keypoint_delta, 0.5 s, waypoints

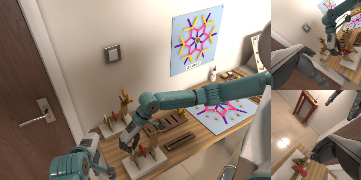R -68 680 502, 0 100 4, -87 2 -48, 2, tips 15 38 124, 22 55 125, 4 55 125. L -166 546 388, -2 97 26, 6 26 -96, 96, tips 15 12 123, 21 -106 124, 4 -106 125. Base. Camera 833, -5 60 80, 100 7 0

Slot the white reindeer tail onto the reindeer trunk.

R500517500496500498504500502t501509497i499494498m500497498 B500500500
